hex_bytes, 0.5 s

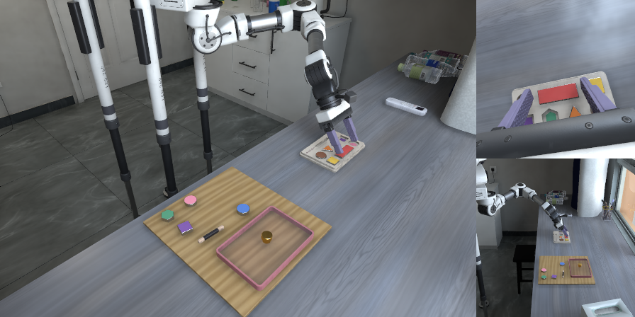R 322 536 804, 42 82 -39, -69 1 -72, 79. Base. Camera 1362, 0 59 81, 100 0 0

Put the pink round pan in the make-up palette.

7DFAD364E78A8038A3950800800800
